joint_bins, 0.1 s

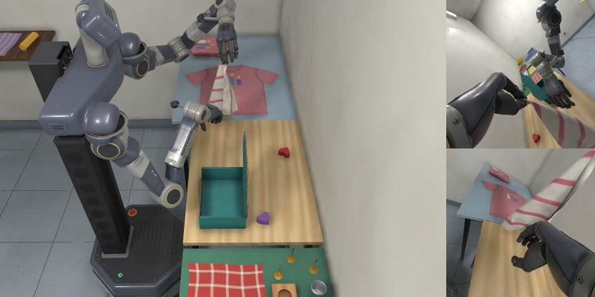R joints -6 31 -40 109 34 -84 -1, 361 130 148, -1 18 -98, 43 89 16, 34, tips 15 23 125, 21 71 125, 4 71 125, -13 72 122, -28 74 110. L joints 56 76 -39 79 126 -105 -58, 436 236 379, 11 -44 -89, 12 89 -43, 0, tips 15 -42 124, 21 -50 126, 8 -49 127, -12 -47 121, -28 -49 109. Torso joints 549. Base. Camera 427 -1057 1178, 0 71 -70, 100 -1 -1

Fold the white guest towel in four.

130 125 133 127 136 129 132 90 128 128 128 128 128 128 128 128 128 128 128 128 128 128 128 137 125 129 137 134 128 127 0 128 128 128 128 128 128 128 128 128 128 128 128 128 128 128 128 128 128 128
